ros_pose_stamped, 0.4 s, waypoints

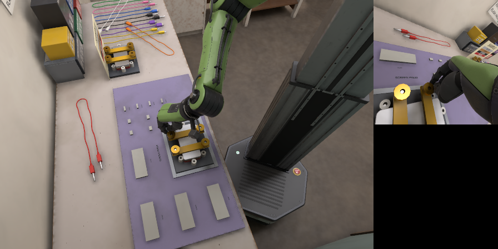R 250 -468 70, -2 0 -100, -2 -100 0, 0, tips 15 55 114, 25 63 127, 5 57 123, -10 42 61. Base. Camera 580 -297 728, -48 -17 -86, -34 94 1
pose: {position: {x: 0.2504, y: -0.4678, z: 0.0695}, orientation: {x: -1.000, y: 0.012, z: 0.010, w: 0.002}}
gripper: {position: 0.0000}
thumb: {thumb_x: 0.0155, thumb_y: 0.0547, thumb_z: 0.1135}
index: {index_x: 0.0254, index_y: 0.0627, index_z: 0.1269}
middle: {middle_x: 0.0048, middle_y: 0.0566, middle_z: 0.1230}
ring: {ring_x: -0.0098, ring_y: 0.0416, ring_z: 0.0609}
base: {forward: 0.0000, left: 0.0000, turn_left: 0.000}

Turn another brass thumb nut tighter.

pose: {position: {x: 0.2564, y: -0.4632, z: 0.0697}, orientation: {x: -1.000, y: 0.004, z: 0.006, w: 0.005}}
gripper: {position: 0.0537}
thumb: {thumb_x: 0.0169, thumb_y: 0.0018, thumb_z: 0.1235}
index: {index_x: 0.0241, index_y: 0.0732, index_z: 0.1262}
middle: {middle_x: 0.0048, middle_y: 0.0726, middle_z: 0.1260}
ring: {ring_x: -0.0098, ring_y: 0.0406, ring_z: 0.0659}
base: {forward: 0.0000, left: 0.0000, turn_left: 0.001}
